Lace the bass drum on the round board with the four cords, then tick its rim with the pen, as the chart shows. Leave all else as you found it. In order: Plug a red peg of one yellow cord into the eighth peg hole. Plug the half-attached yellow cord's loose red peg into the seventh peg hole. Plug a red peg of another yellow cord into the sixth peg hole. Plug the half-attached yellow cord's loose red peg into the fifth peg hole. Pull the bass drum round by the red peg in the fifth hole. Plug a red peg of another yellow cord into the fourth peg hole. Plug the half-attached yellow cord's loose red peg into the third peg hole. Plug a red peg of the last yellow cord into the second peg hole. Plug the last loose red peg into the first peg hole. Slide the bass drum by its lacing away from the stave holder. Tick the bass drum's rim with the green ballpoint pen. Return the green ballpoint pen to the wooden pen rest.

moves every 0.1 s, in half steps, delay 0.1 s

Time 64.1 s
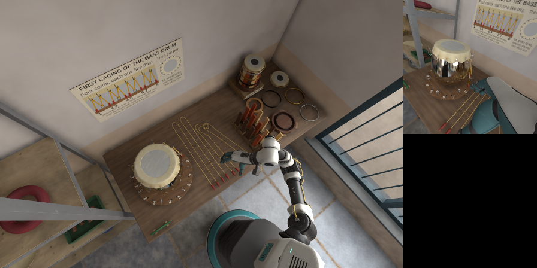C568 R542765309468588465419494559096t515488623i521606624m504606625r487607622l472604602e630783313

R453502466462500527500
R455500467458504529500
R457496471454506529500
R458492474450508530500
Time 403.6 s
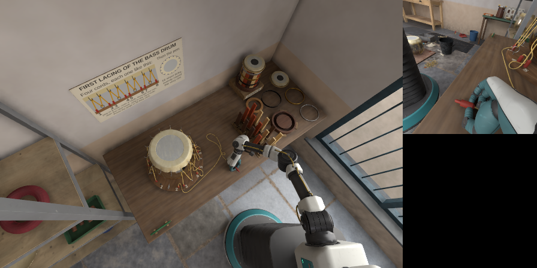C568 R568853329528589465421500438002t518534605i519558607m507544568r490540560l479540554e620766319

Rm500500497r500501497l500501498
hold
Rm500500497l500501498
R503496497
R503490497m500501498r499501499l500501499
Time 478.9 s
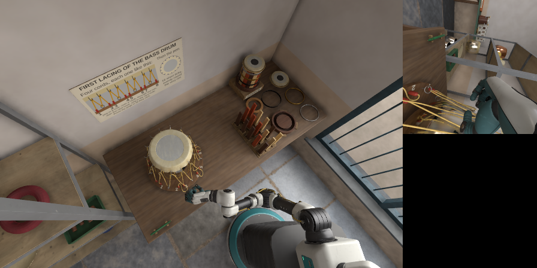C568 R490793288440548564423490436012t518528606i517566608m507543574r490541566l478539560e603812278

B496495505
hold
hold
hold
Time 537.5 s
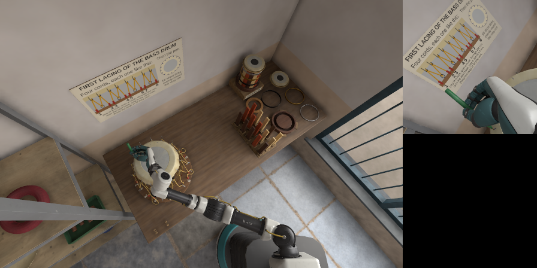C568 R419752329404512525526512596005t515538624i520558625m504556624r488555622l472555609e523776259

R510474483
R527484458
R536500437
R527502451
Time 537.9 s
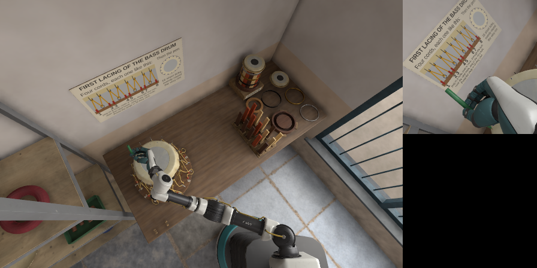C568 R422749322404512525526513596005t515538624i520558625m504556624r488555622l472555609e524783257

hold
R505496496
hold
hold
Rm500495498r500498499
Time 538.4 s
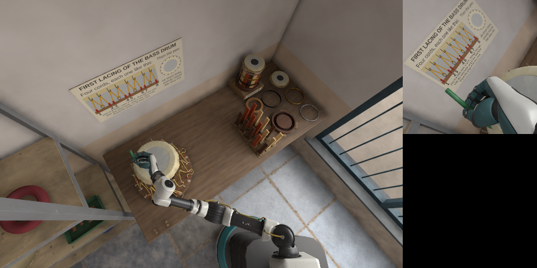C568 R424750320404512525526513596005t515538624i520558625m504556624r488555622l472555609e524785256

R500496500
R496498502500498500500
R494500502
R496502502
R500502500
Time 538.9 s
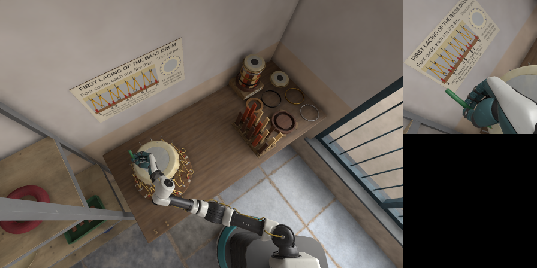C568 R422751320404512524525513596005t515538624i520558625m504557625r487555622l472555609e524784257

R502500499
R503500497
R503500497
R503502497
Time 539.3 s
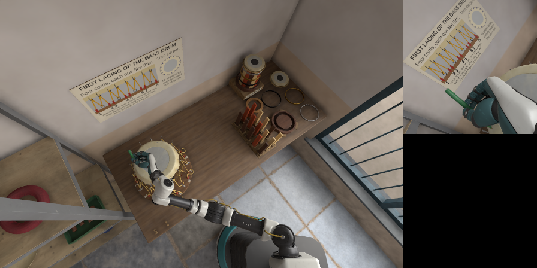C568 R422751320404512524526513596005t515538624i520558625m504557625r487555622l472555609e524785257

hold
R504496498
hold
hold
hold
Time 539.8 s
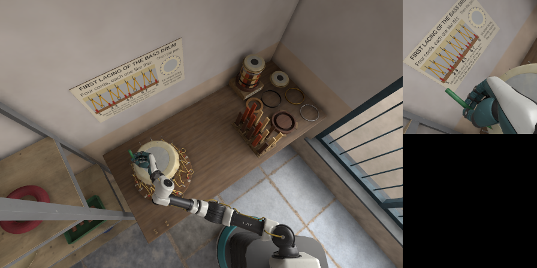C568 R422752320404512524526513596005t515538624i520558625m504557625r487555622l472555609e524785257

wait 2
R501496497502500499500
R498496496
R495496493
R492496491
R487496490
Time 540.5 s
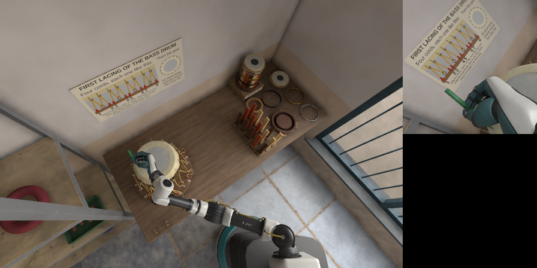C568 R421752320404512524526512596005t515538624i520558625m504557625r487555622l472555609e523783256

R488494492
R493484494
R506474493
R529478477
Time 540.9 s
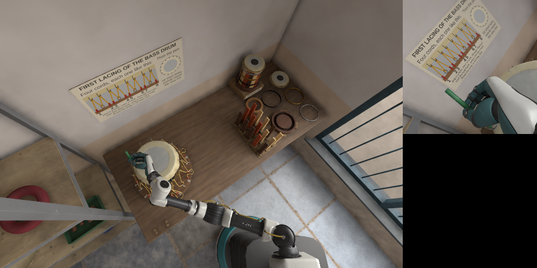C568 R418751319404512524526512596005t515538624i520558625m504557625r487555622l472555609e522780255

R553492457
R552506458
R529510477
R509512492
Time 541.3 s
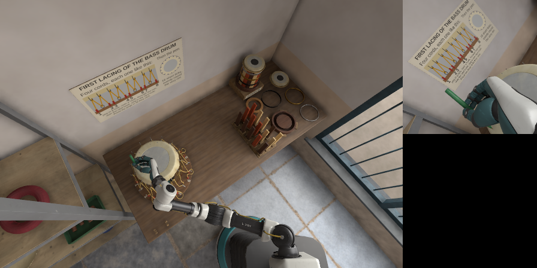C568 R427750313404512524526512596005t515538624i520558625m504557625r487555622l472555609e525791254

hold
R499498494
R494496492
R490496487
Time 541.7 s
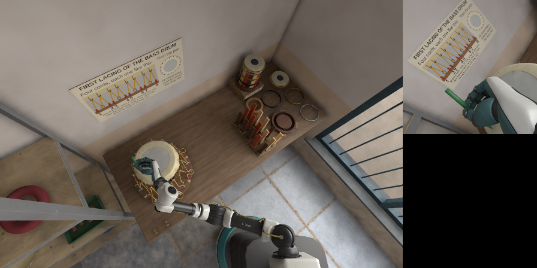C568 R426752312404512524526512596005t515538624i520558625m504557625r487555622l472555609e525791253

R490498487
R495490489
R499478494
R520476485
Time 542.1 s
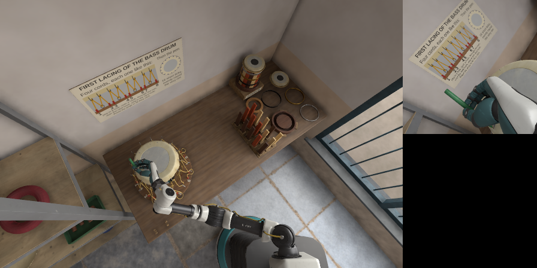C568 R424751310404512524526512596005t515538624i520558625m504557625r487555622l472555609e524790252

R555488465
R564500461
R540500476
hold
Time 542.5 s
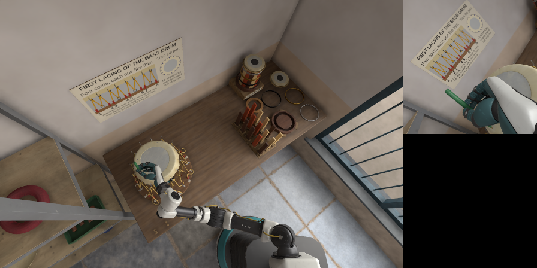C568 R433750305404512524526512596005t515538624i520558625m504557625r487555622l472555609e527797251

hold
R501496497
hold
R502498495
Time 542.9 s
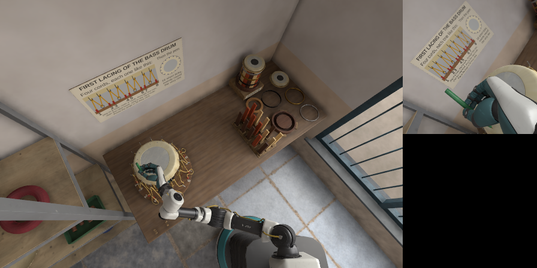C568 R433750305404512524526512596005t515538624i520558625m504557625r487555622l472555609e527797251

R499500494
R499502494
R500500496
R503502497
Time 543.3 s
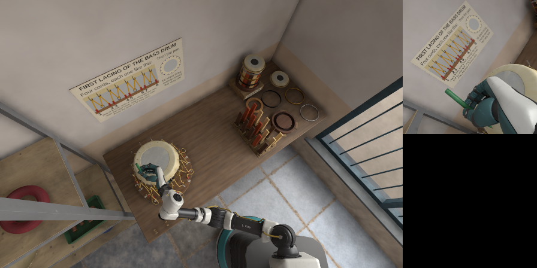C568 R433751304404512524526512596005t515538624i520558625m504557625r487555622l472555609e527798250

hold
R504500498
R504500498
hold
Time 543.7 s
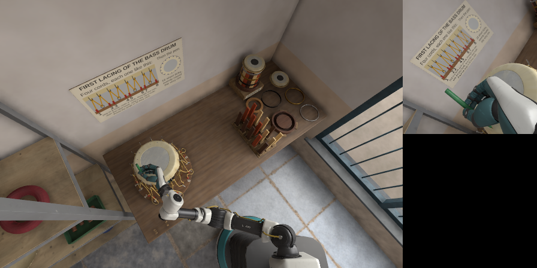C568 R433752304404512524526512596005t515538624i520558625m504557625r487555622l472555609e528798251

R501496497
R501496497
hold
hold
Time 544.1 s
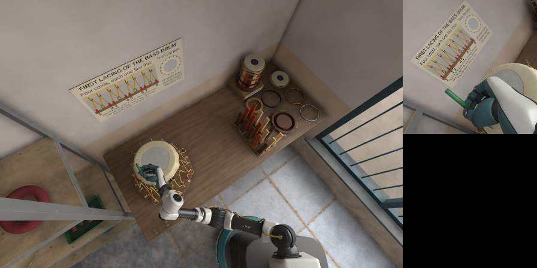C568 R433752304404512524526512596005t515538624i520558625m504557625r487555622l472555609e528798251

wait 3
R501496497498500501500
R505496502
R508496508
R509496511
R508494509
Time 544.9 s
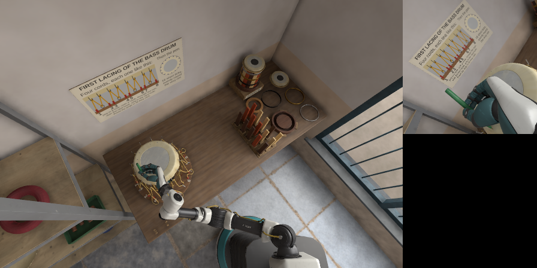C568 R433752305404512524526513596005t515538624i520558625m504557625r487555622l472555609e528798252

R507484506
R510476498
R536480478
R563494460
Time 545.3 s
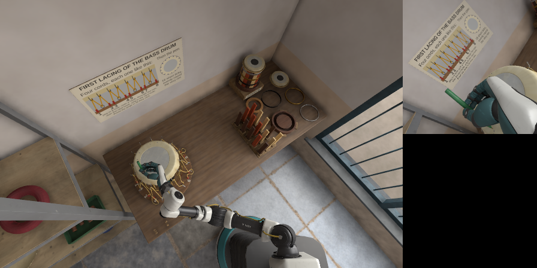C568 R435749306404512524526513596005t515538624i520558625m504557625r487555622l472555609e528799252

R553508466
R524512485
R504510498
R501504502
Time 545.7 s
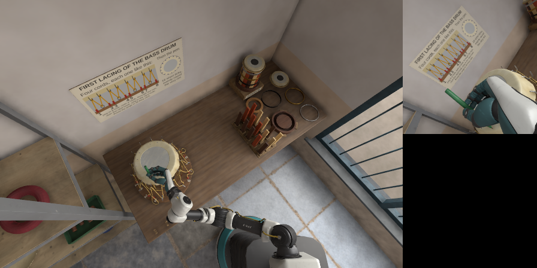C568 R443751301404512524526513596005t515538624i520558625m504557625r487555622l472555609e532805252

R502496506
R502496510
R503496512
R503494512
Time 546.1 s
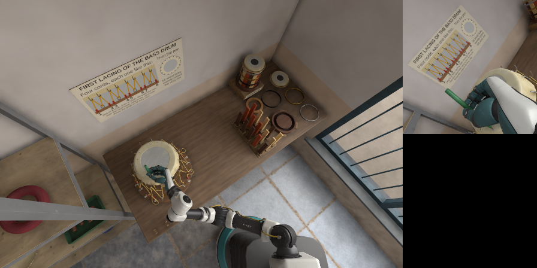C568 R443752303404512524526513596005t515538624i520558625m504557625r487555622l472555609e532804253

R502484506
R509474500
R542480491
R572496486t500520492m501496498r500498499
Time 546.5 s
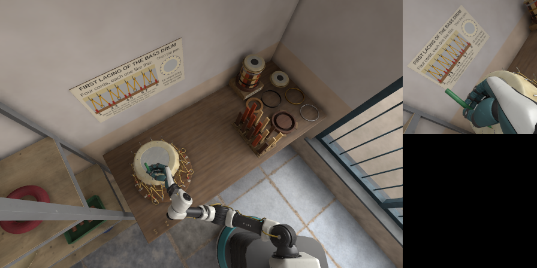C568 R444749304404512524525513596005t515538624i520558625m504557625r487555622l472555609e532804255

R561510489
R528512494
R504510498
R498502501
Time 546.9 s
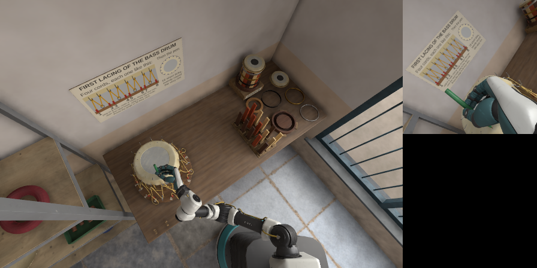C568 R453751303404512524525513596005t515538624i520558625m504557625r487556622l472555609e537809257

R500498504
R500496509
R498496512
R497494512
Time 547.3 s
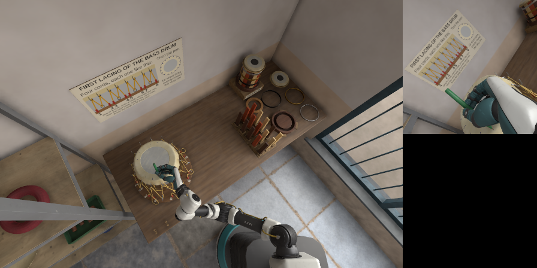C568 R453752305404512524526513596005t515538624i520558625m504557624r487555622l472555609e537808259

R498484505
R507474501
R542480506
R572496515
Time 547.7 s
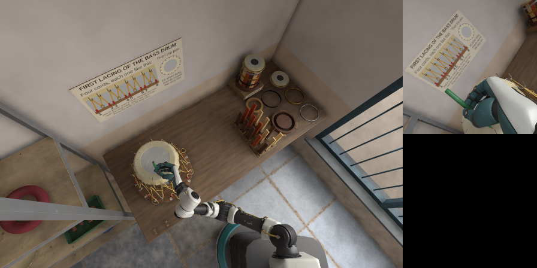C568 R453749306404512524525513596005t515538624i520558625m504557624r487555622l472555609e537807261

R560502513
R528498505
R503496497t500520492i501486495m500496499r500499500
hold
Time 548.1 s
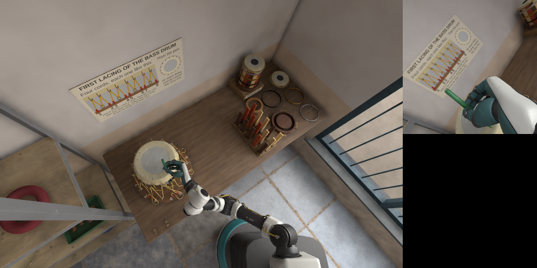C568 R462750309404512524525513596005t515538624i520558625m504557624r487555622l472555609e543810267

hold
Ri499488495m500495498r500496499
hold
R504496498
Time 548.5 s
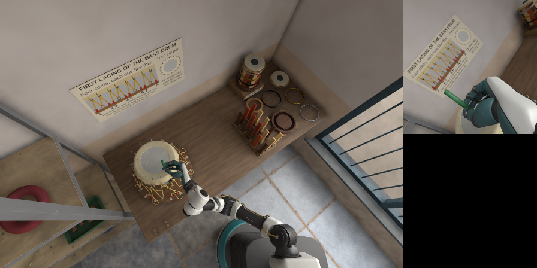C568 R462750309404512524526513596005t515538624i522557625m504557625r487556623l472555609e543809267

R504496498
hold
hold
hold
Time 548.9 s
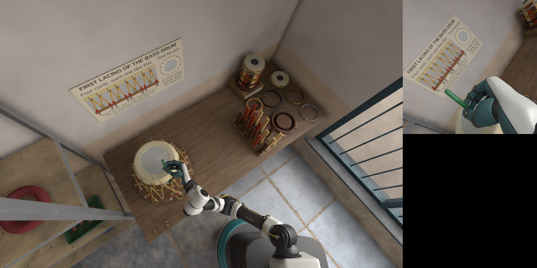C568 R462750309404512524526513596005t515538624i521558625m504557625r486556623l472555609e543810267

R503496497
R501498493
R502500490501500502500
R503502492
R502502495
hold
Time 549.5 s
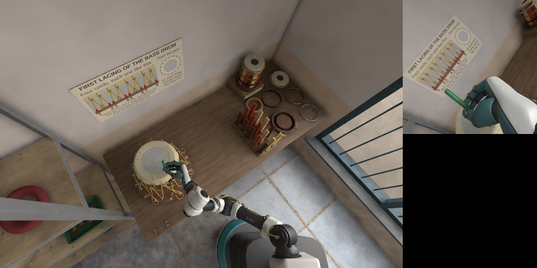C568 R462751308404511524525513596005t515538624i521558625m504557625r486556623l472555609e543811267

R501500497t501520492r501495498
R504502498
R504502498
R504500498
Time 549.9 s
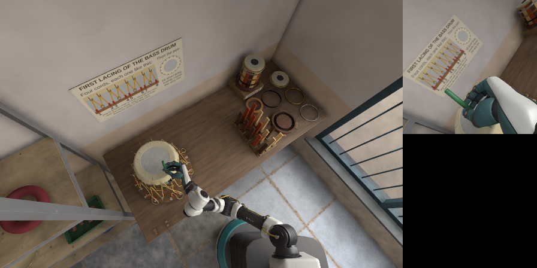C568 R462752308404511524525513596005t516538624i521558625m504557625r487555623l472555609e544811267

R503496497
hold
R501496497
hold
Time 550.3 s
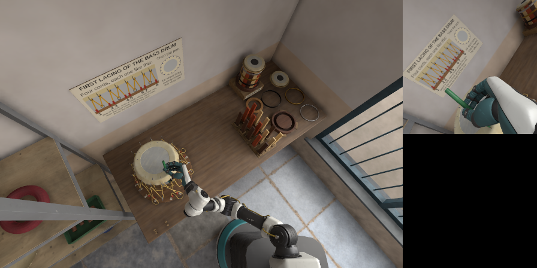C568 R462752308404511524525513596005t516538624i521558625m504557625r487555622l472555609e544811267

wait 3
R503496497502500499500
R502496495501500497500
R497496499
R493496505
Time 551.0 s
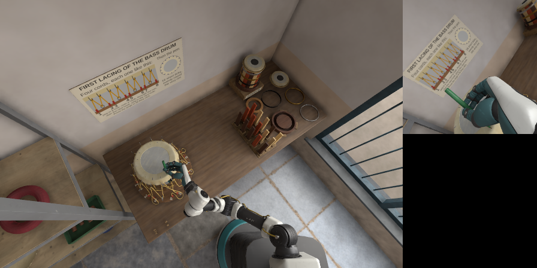C568 R462752307404512524526512596005t516538624i521558625m504557625r487555622l472555609e544811266

R493496509
R495494509
R497484503
R506474504t499519493i499487495
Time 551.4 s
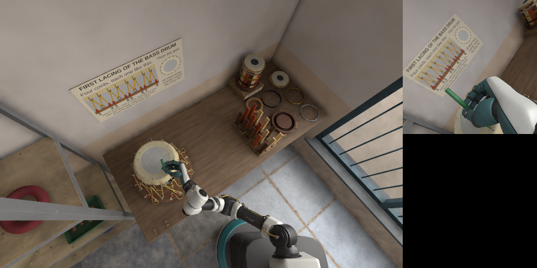C568 R460752310404512524526512596005t516538624i521558625m504557625r487554622l472555609e543810267

R536480522
R561496539
R549508533
R523512512
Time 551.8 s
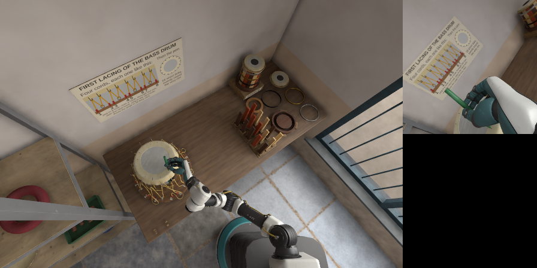C568 R468750315404512524526512596005t516537625i521557625m504557625r487554622l472555609e552808279

R501508497
R496502495
R494496501
R493496503
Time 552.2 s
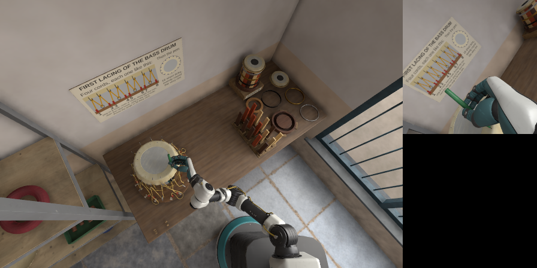C568 R468752316404512524525512596005t516537625i521557625m504557625r487554622l472555609e553809280

R491496504
R490494502
R494484501
R502474506
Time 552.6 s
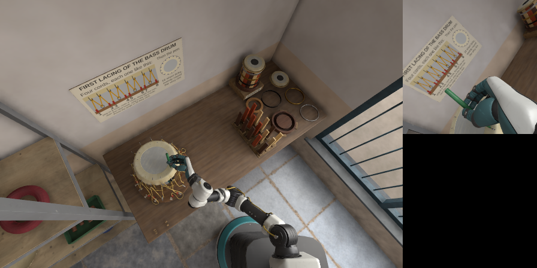C568 R466751317404512524526512596005t516537625i521557625m504557625r487554622l472555609e551808278

R523482534
R541496559
R536508548
R517510519
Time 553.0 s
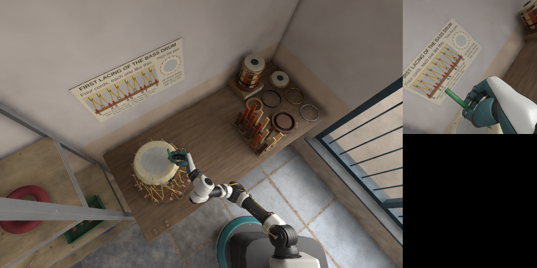C568 R470750325404512524526512596005t516537625i521557625m504557625r487554622l472555609e562803292

R500508496
R495502493
R494498496
R491496500
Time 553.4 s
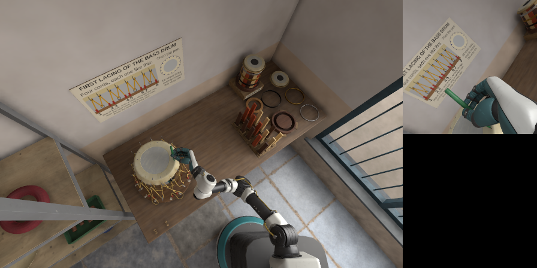C568 R470752326404512524526512596005t516537625i521557625m504556625r487554622l472555609e563803291

R488496498
R488494498
R493484499
R500474504
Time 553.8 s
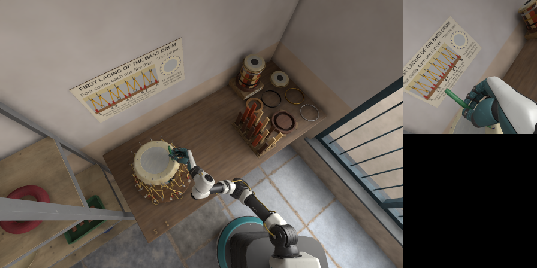C568 R468752326404512524526512596005t516537625i521557625m504556625r487554622l472555609e558804288

R510480537
R514494568
R514500557
R507498521
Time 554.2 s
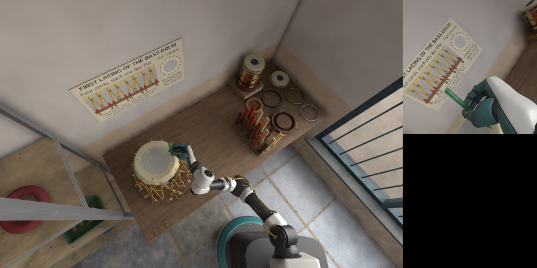C568 R469749335404512524526512596005t516537625i521557625m504556625r487554622l472555609e565798296

hold
hold
hold
hold
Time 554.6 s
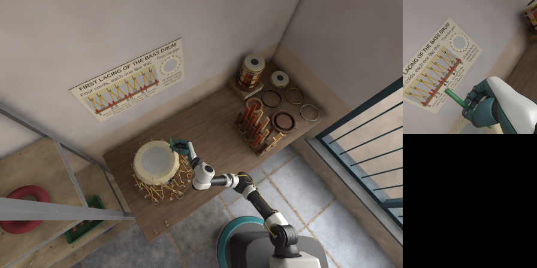C568 R469749336404512524526512596005t516537625i521557625m504556625r487554622l472555609e565798296

hold
R502498499
hold
hold
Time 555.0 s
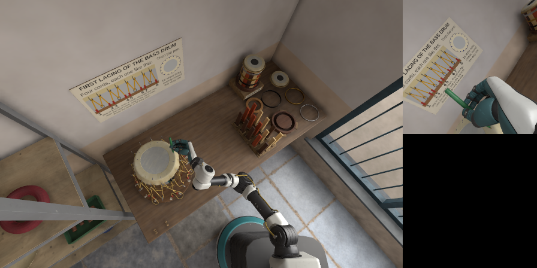C568 R469750336404512524526512596005t516537625i521557625m504556625r487554622l472555609e565798296

hold
R503496497
R504500498501500502500
R504502498
R504504498
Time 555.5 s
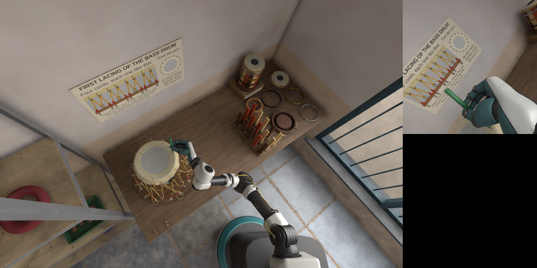C568 R469750336404512524526512596005t516537625i521557625m504556625r487554622l472555609e567798297

hold
R503500497
R503500497
R502502499
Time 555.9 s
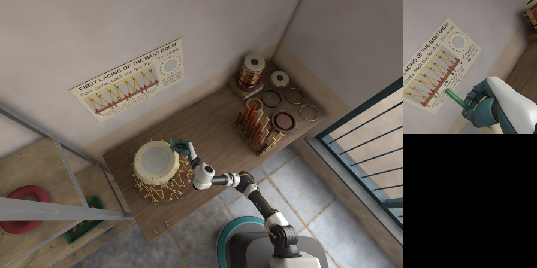C568 R469751336404511524526512596005t516537625i521557625m504556625r487554622l472555609e568798297

R502500499
R501500497t498520492i499486494r501496498
R501496497
hold
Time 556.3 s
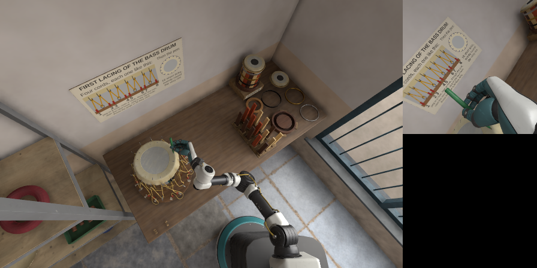C568 R470752336404511524526512596005t516537625i522557625m504556625r487554622l472555609e568798297

hold
R503496497
hold
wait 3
R498496496
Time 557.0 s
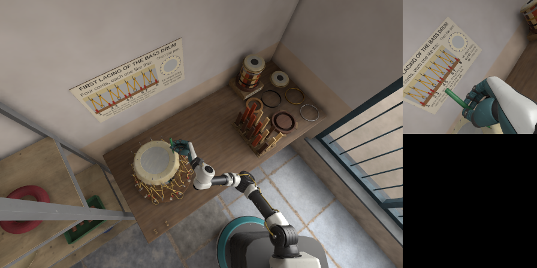C568 R469752336404511524526512596005t516537625i522557625m504556625r487554622l472555609e568798297

R491496495
R488496492
R488494492
R493484494
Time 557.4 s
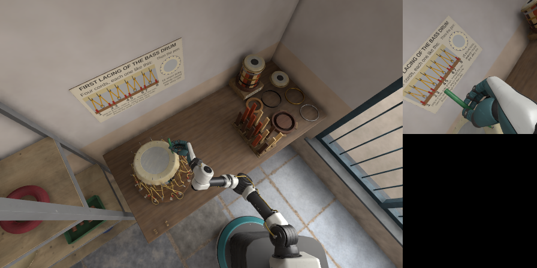C568 R467752336404512524525512596005t516537625i522557625m504556625r487554622l472555609e564800294

R497474503
R494480537
R487496566
R491508554
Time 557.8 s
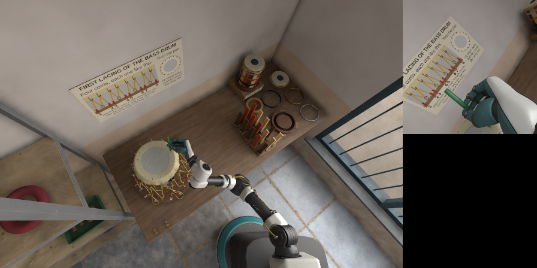C568 R465749342404512524525512596005t515537625i522557625m504556625r487554622l472555609e561797294

R496512521
R502508499
R502500495500502500500
R499496492
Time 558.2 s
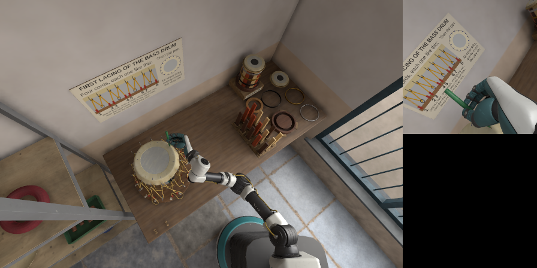C568 R464752345404512524526512596005t515537625i522557625m504556625r487554622l472555609e562797294

R493498488
R490498487
R491496489
R494486492
